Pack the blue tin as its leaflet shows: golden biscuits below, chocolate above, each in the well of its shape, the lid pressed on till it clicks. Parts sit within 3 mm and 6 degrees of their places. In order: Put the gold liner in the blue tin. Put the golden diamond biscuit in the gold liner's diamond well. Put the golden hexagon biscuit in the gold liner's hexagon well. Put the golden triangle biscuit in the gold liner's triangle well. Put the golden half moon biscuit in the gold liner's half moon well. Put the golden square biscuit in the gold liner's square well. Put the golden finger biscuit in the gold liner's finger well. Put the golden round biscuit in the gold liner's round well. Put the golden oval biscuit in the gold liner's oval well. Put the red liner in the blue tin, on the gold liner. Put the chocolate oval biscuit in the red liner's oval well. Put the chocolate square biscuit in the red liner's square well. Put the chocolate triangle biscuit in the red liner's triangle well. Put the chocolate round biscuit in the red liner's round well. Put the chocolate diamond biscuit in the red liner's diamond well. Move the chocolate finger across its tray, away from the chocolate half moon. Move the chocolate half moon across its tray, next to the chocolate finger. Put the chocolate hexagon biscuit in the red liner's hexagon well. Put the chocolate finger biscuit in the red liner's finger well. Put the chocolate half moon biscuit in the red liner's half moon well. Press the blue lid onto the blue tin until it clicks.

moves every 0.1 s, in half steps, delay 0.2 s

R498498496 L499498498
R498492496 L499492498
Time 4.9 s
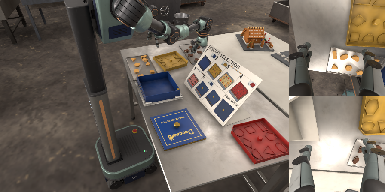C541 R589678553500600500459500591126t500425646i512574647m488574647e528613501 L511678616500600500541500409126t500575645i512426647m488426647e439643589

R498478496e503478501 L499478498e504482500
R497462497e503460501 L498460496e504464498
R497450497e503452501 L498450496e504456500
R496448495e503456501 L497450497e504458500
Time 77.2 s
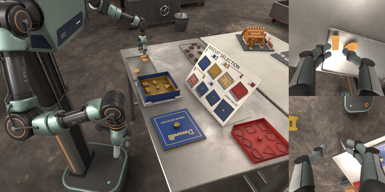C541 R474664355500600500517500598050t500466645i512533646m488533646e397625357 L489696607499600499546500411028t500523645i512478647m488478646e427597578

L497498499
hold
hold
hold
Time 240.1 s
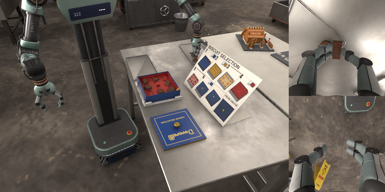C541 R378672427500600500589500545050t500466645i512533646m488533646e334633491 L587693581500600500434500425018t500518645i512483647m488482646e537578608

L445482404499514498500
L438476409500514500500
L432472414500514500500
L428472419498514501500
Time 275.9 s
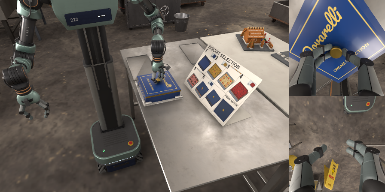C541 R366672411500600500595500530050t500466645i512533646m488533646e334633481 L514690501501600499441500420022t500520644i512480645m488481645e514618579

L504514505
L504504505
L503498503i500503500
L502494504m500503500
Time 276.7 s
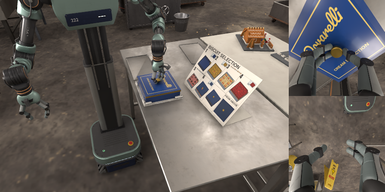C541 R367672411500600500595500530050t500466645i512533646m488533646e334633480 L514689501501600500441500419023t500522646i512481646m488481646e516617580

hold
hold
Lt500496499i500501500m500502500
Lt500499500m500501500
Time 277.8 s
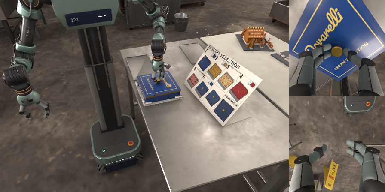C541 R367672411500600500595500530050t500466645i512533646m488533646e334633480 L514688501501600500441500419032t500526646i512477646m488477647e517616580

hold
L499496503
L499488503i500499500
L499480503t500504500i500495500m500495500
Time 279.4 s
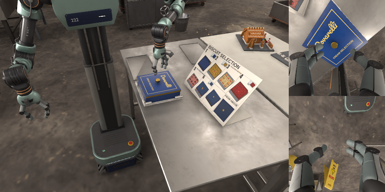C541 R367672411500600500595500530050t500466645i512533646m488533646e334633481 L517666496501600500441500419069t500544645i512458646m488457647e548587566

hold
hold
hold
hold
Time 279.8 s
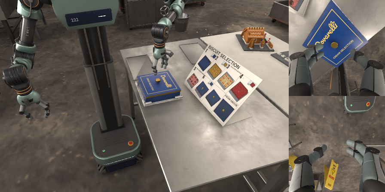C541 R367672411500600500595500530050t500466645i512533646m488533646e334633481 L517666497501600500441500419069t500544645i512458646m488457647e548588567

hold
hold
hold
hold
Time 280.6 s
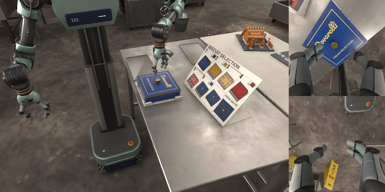C541 R367672411500600500595500530050t500466645i512533646m488533646e334633481 L517666496501600500441500419069t500544645i512458646m488457647e548588567

done
